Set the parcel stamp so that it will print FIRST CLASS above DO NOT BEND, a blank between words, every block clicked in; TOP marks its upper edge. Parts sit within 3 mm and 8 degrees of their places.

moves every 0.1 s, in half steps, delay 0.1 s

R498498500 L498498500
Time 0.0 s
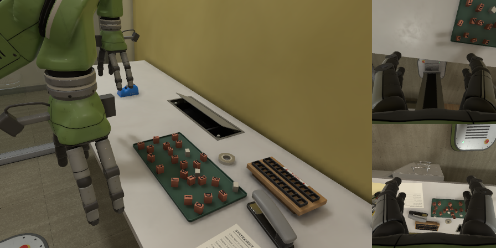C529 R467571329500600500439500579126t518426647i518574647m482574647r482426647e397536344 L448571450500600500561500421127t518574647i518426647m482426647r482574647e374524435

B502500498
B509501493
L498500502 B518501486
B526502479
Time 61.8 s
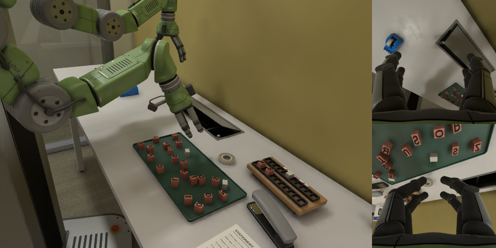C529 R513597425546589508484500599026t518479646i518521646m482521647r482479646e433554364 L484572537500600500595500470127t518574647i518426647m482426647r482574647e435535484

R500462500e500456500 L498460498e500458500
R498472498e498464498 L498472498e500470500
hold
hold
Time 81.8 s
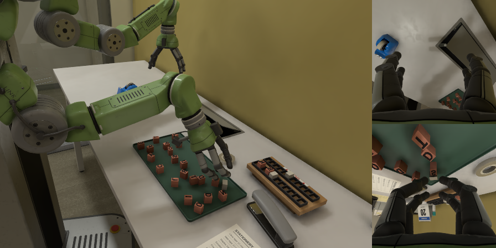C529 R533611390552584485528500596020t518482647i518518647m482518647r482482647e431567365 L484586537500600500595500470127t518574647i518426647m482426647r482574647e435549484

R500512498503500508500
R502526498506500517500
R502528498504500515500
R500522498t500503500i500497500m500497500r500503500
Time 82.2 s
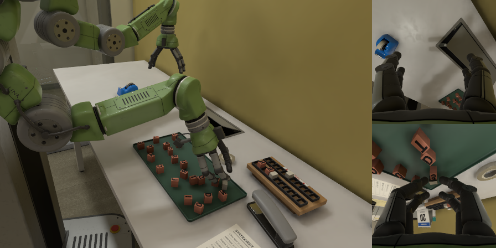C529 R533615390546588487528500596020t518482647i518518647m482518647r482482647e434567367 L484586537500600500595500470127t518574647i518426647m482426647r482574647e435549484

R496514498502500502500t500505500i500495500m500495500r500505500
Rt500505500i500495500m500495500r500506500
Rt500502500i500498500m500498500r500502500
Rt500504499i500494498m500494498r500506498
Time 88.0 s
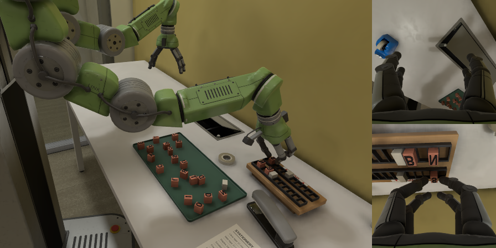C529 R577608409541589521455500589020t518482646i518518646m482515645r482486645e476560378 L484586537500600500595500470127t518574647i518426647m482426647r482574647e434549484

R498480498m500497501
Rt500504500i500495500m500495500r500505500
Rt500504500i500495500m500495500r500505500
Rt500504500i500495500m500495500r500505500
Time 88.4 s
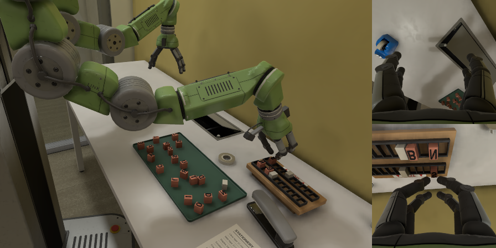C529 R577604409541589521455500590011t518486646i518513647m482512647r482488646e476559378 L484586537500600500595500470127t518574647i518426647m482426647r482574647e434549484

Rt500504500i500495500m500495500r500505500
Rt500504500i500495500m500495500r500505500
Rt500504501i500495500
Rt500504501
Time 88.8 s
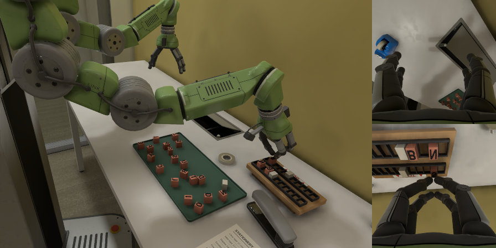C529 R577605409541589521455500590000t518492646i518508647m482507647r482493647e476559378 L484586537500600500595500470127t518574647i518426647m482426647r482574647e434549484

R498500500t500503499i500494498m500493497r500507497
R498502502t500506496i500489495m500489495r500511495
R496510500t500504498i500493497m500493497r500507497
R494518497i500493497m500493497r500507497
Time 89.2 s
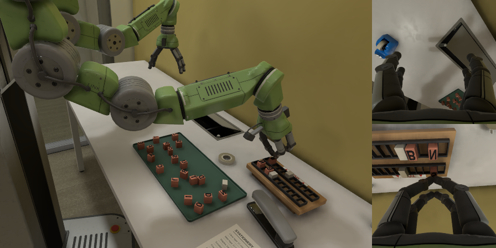C529 R577605409541589521455500590000t518493647i518506647m482506647r482494647e476559378 L484586537500600500595500470127t518574647i518426647m482426647r482574647e434549484

R492524497
R490530497t500504498i500494498
R491532495
R493526493t500515492i500481490m500477488r500522488
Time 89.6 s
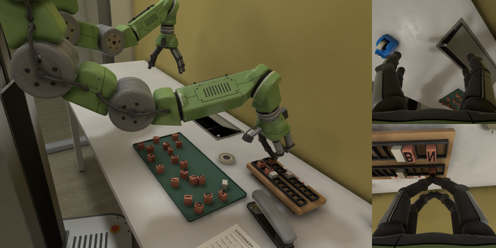C529 R576606410543588521455500590000t518492647i518504645m482506647r482494647e476560378 L484586537500600500595500470127t518574647i518426647m482426647r482574647e434549484

R499506494t500526484i500468478m500464475r500536475
R505484495t500532479i500461470m500457467r500543467
R504478499i500462471
Rm500459468r500541468
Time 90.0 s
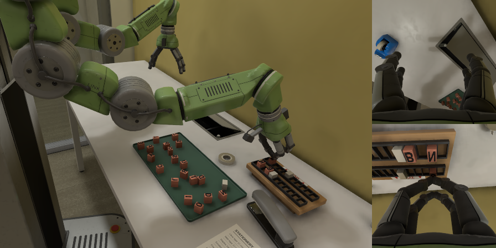C529 R577606409541589520455500590000t518493646i518503645m482505646r482495646e477559378 L485586537500600500595500469127t518574647i518426647m482426647r482574647e435549484

R496494500
hold
R498498498t500529481m500460469r500540469
R493500495500494500500t500521487i500472481m500470479r500530479
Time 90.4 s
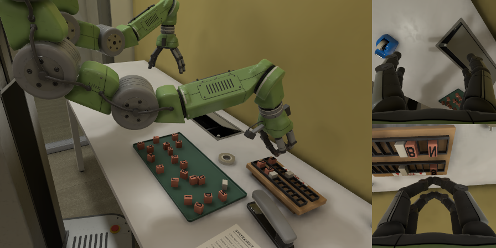C529 R577603409541589521455500590000t518494646i518503645m482505646r482495646e477558378 L484586537500600500595500470127t518574647i518426647m482426647r482574647e434549484

R481500490500486502500t500503496i500495496m500493494r500507494
R460500483498474502500t500489500i500514501m500512500r500488500
R443498475498460504500t500488501i500516502m500514501r500486501
R420498466497444506500
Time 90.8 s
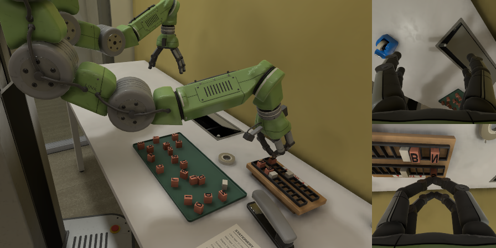C529 R573604408538589524446500584000t518491645i518505644m482507645r482493645e474559376 L485586537500600500595500470127t518574647i518426647m482426647r482574647e434549484

R404500458495432505500m500507501r500493501
R395504455493426505500
R397508455493426505500i500501500
R410522461493436505500t500501500
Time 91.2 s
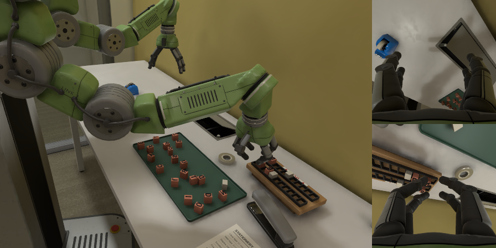C529 R554604400522591534415501552021t518481647i518518647m482519647r482481647e465562371 L484586537500600500595500470127t518574647i518426647m482426647r482574647e434549484

R429534469493450505500i500499500m500499500r500501500
R450536480496466503500
R469530486498478502500
R485518492
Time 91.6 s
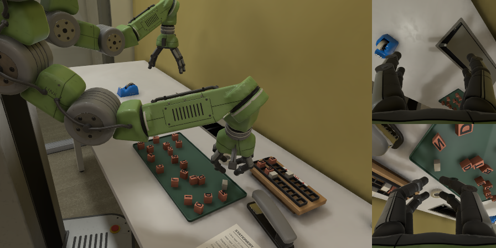C529 R538610393507593536402501517020t518482647i518518647m482518647r482482647e458564369 L484586537500600500595500470127t518574647i518426647m482426647r482574647e434549484

hold
hold
hold
R498510498510502499500
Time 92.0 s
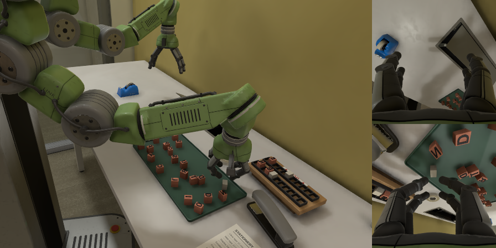C529 R536612392505593536401500513020t518482647i518518647m482518647r482482647e457564369 L484586537500600500595500470127t518574647i518426647m482426647r482574647e434549484

R500524496519502496500
R499526496517502496500
R498520498508502499500t500503500i500497500m500497500r500503500
R498512500t500506500i500495500m500494500r500505500
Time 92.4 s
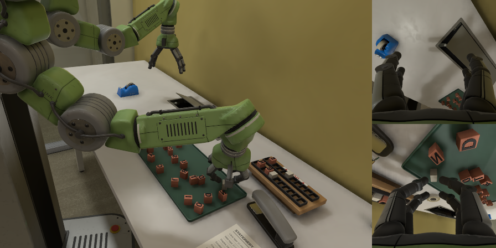C529 R536616392507589545401500514020t518482647i518518647m482518647r482482647e456566367 L484586537500600500595500470127t518574647i518426647m482426647r482574647e434549484

R500506498i500495500r500506500
Rt500501499i500499499m500498499r500502499
Rt500504498i500494497m500494497r500506497
Rt500507497i500489496m500491496r500509496
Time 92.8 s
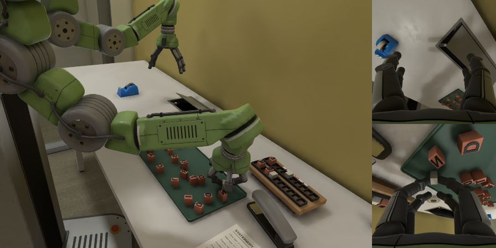C529 R537618392506589545401500514012t518486647i518514646m482513646r482487646e456567367 L484586537500600500595500470127t518574647i518426647m482426647r482574647e434549484

R498498500i500490497
hold
R498490500
R498482500
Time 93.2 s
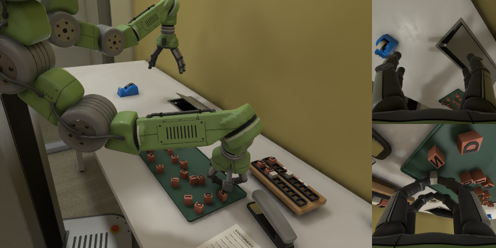C529 R537618392506589545401500515010t518487646i518513646m482507644r482493644e456567367 L484586537500600500595500470127t518574647i518426647m482426647r482574647e434549484

R498472500
R500462498
R508448497500506500500
R519440494502514500500
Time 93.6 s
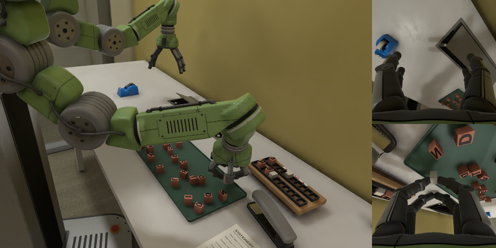C529 R537611392507589545401500515010t518487646i518513646m482507644r482493644e456565367 L484586537500600500595500470127t518574647i518426647m482426647r482574647e434549484

R538448487502526500500
R559462479500538500500
R584476472500554500500
R601488468500566500500
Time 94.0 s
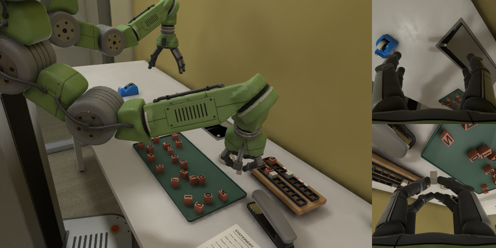C529 R547601389517589543407500537010t518487646i518513646m482507644r482493644e460562367 L484586537500600500595500470127t518574647i518426647m482426647r482574647e434549484

R609496463500572498500
R607500463498572498500
R591506469498562498500
R569508476499548496500
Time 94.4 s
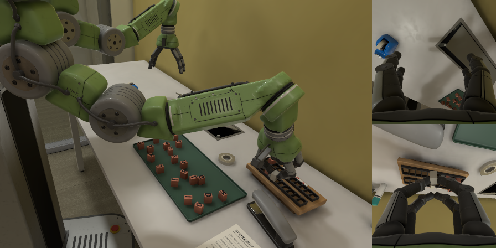C529 R570601382534589530436499577010t518487646i518513646m482507644r482493644e472559366 L485586537500600500595500470127t518574647i518426647m482426647r482574647e434549484

R546508484500534496500
R526504489500520498500
R511504495498510500500
R504504499
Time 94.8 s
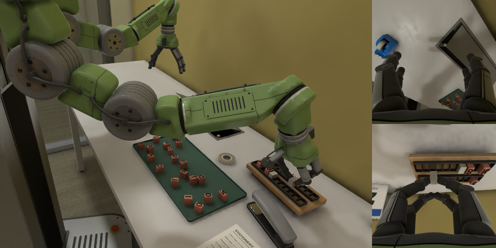C529 R580603378540589522454500589010t518487646i518513646m482507644r482493644e478558367 L484586537500600500595500470127t518574647i518426647m482426647r482574647e434549484

R500504498500502498500
hold
hold
hold
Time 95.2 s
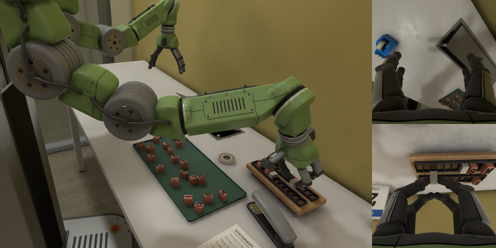C529 R580603378541589521455500589010t518487646i518513646m482507644r482493644e478558367 L484586537500600500595500470127t518574647i518426647m482426647r482574647e434549484

R496506500t500514494i500481491m500487494r500513494
R496514500500502500500t500523487i500468481m500474484r500525484
R496518500t500529483i500460473m500468477r500532477
R496518500
R496514498i500460473m500468477r500532478
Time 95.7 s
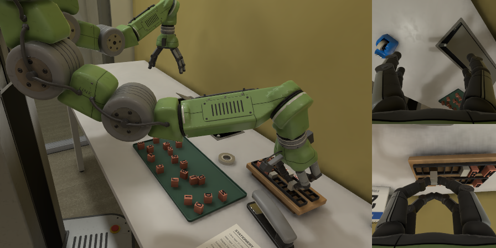C529 R580606378542589520456500590008t518489645i518512646m482505643r482495643e477559367 L484586537500600500595500470127t518574647i518426647m482426647r482574647e434549484

R498510498
R498508498
R498506500
R498506500
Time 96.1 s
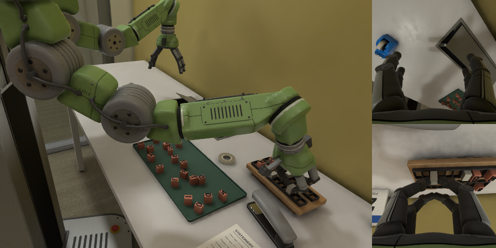C529 R580608378542589521456500590007t518489645i518512645m482505643r482495643e477560367 L484586537500600500595500470127t518574647i518426647m482426647r482574647e434549484

hold
hold
R496498500
R496490500
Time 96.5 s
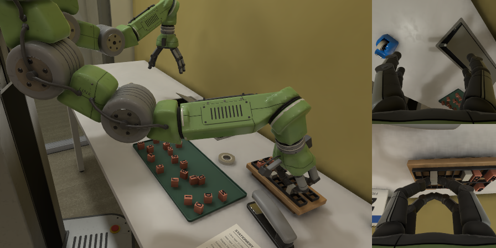C529 R580609378542589520456500590007t518489645i518512645m482505643r482495643e477560367 L484586537500600500595500470127t518574647i518426647m482426647r482574647e434549484

R498486500
R500482500
R498488500
hold
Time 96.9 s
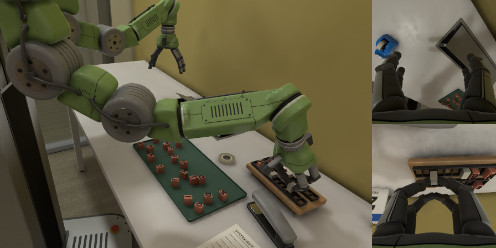C529 R580606378541589520456500590007t518489645i518512645m482505643r482495643e477559367 L485586537500600500595500470127t518574647i518426647m482426647r482574647e434549484

R498498498
hold
hold
hold
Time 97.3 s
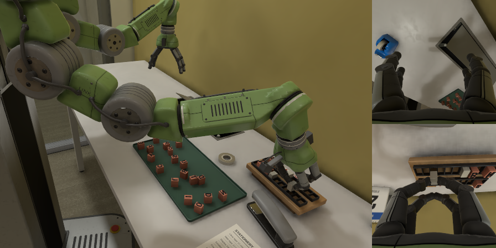C529 R580606378542589520456500590007t518489645i518512645m482505643r482495643e477559367 L484586537500600500595500470127t518574647i518426647m482426647r482574647e434549484

R498502500
R498506500
R498508500
R500506500
R500508500
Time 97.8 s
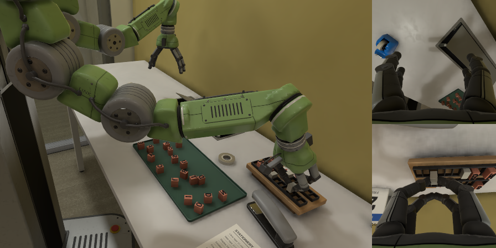C529 R580607378541589520456500590007t518489645i518512645m482505643r482495643e477559367 L484586537500600500595500470127t518574647i518426647m482426647r482574647e434549484

R498508500
R496508500
R498508500
hold
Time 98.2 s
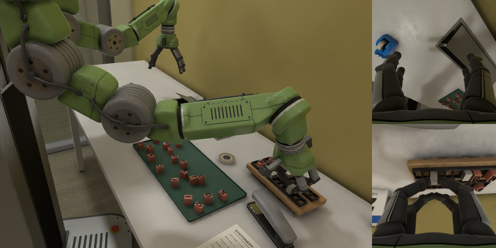C529 R580609378542589520456500590007t518489645i518512645m482505643r482495643e477560367 L484586537500600500595500470127t518574647i518426647m482426647r482574647e434549484

hold
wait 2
Rt500515493i500478489m500482490r500517490
R498496500t500501500i500499500m500499500r500501500
Rt500499500i500501500m500501500r500499500
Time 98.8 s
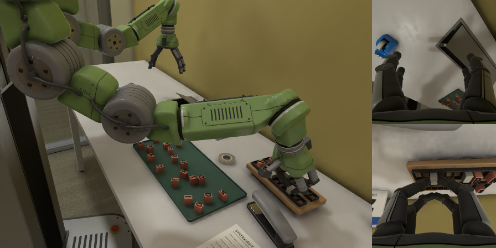C529 R580610378542589520456500590008t518489646i518512646m482505643r482495643e477560367 L484586537500600500595500470127t518574647i518426647m482426647r482574647e434549484

R498498500t500499500i500501500m500501500r500499500
Rt500498499i500501499m500501499r500499499
Rt500498499i500502499m500502499r500498499
R498496498t500498500m500502500r500498500
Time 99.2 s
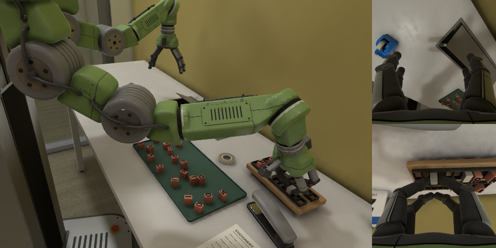C529 R580609378542589520456500590013t518486646i518515646m482507644r482493643e477560367 L484586537500600500595500470127t518574647i518426647m482426647r482574647e434549484

R498494498m500502500
R498488500t500499501i500501501m500506502r500494502
R498484500t501501500i500500501m500504503r500496503
R498482500t501504500i500497501m500501503r500499503
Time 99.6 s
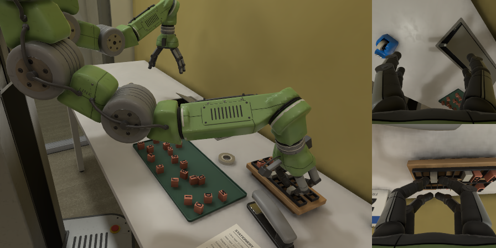C529 R580608378542589520456500590017t518484646i518516646m482510644r482490644e477559367 L484586537500600500595500470127t518574647i518426647m482426647r482574647e434549484

R496482498m500499502r500501502
Rt500504501i500496501m500497501r500503501
Rt500504500i500495500m500495500r500505500
Rt500504500i500495500m500495500r500505500
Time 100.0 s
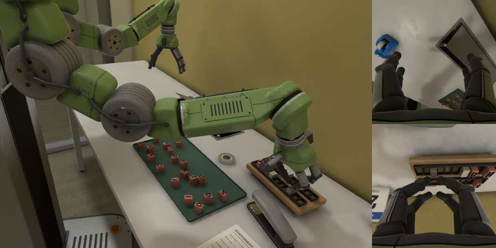C529 R580605378542589520456500590010t519488646i518514647m482511647r482488647e477559367 L484586537500600500595500470127t518574647i518426647m482426647r482574647e434549484

Rt500505500i500494500m500494500r500505500
Rt500504500i500495500r500504500
Rm500499499r500501499
R498500500t500508496i500487494m500486493r500515493
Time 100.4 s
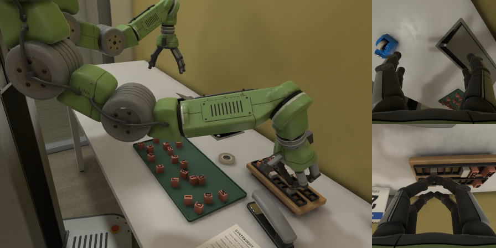C529 R580606378542589520456500590000t519493647i518508647m482507647r482493647e477559367 L484586537500600500595500470127t518574647i518426647m482426647r482574647e434549484

R498510500t500519489i500472483m500471482r500529482
R496520500t500522487i500468479m500467479r500533479
R494524499t500514492i500478487m500477487r500523487
R490530499t500522486i500468478m500466476r500534476
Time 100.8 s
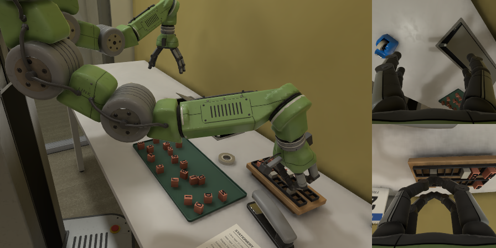C529 R580607378542588521456500590000t519495645i518505646m482505646r482495646e477559367 L484586537500600500595500470127t518574647i518426647m482426647r482574647e434549484

R492530499t500527482i500461471m500459469r500541469
R492526499
R498506498m500460469r500540469
R504484497
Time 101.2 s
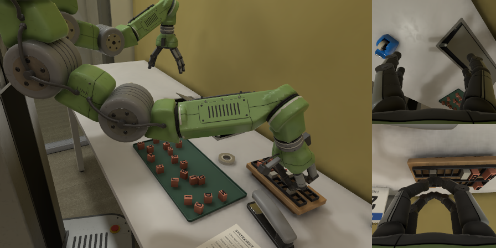C529 R579607378543588520456501590000t518496645i518505645m482504646r482495646e476560367 L484586537500600500595500470127t518574647i518426647m482426647r482574647e435549484

R506480497
R502482498
hold
hold
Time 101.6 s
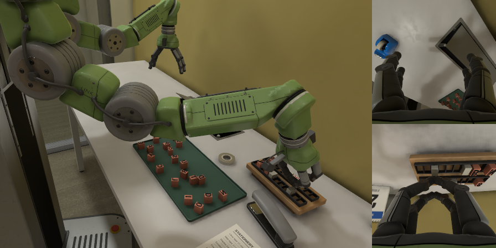C529 R581605378541589520456500590000t519496645i518505645m482504646r482495646e478558367 L485586537500600500595500469127t518574647i518426647m482426647r482574647e434549484

R490498503500508500500i500462472m500460470r500539470
R481498508500516500500t500517489i500473481m500471480r500529480
R464496514500530500500t500499498i500496496m500496495r500505495
R445498519500544500500t500484501i500514501m500515500r500485500
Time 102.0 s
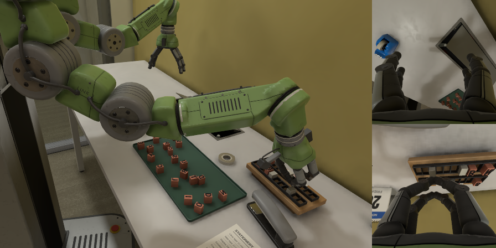C529 R579604379543589518461500592000t519496645i518505645m482504646r482495646e475559368 L484586537500600500595500470127t518574647i518426647m482426647r482574647e434549484

R420498526500558500500t500483502i500517502m500517501r500483501
R403498532500568500500t500487502
R391500535500574500500
R383500536500574500500
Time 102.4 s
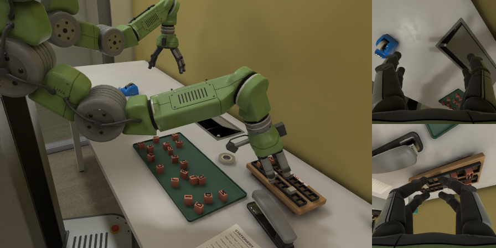C529 R563604383546589500500500600024t519479646i518519646m482519646r482481646e459563372 L484586537500600500595500470127t518574647i518426647m482426647r482574647e434549484

R377500535500570500500i500501500m500501500r500499500
R371502534500566502500t500501500m500499500r500501500
R363504533500562502500i500499500m500499500r500501500
R357506533500558502500
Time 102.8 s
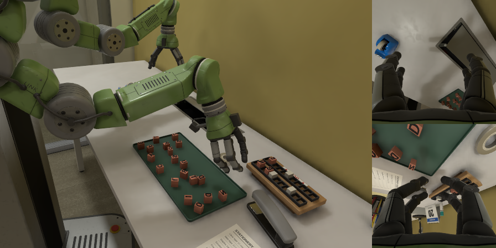C529 R537604390541588477549500587027t519478646i518522647m482522647r482478646e443562371 L484586537500600500595500470127t518574647i518426647m482426647r482574647e435549484

R357514533502554502500
R361522529502548502500
R380526523500538504500
R403526518500528504500
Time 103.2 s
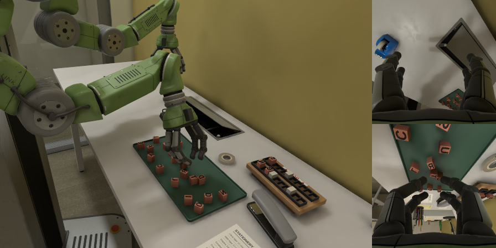C529 R507606396530588464579499562026t519479646i518521647m482521647r482479646e434558365 L484586537500600500595500470127t518574647i518426647m482426647r482574647e435549484

R434522514500518504500
R459516509502512502500
R479510503502506502500
hold
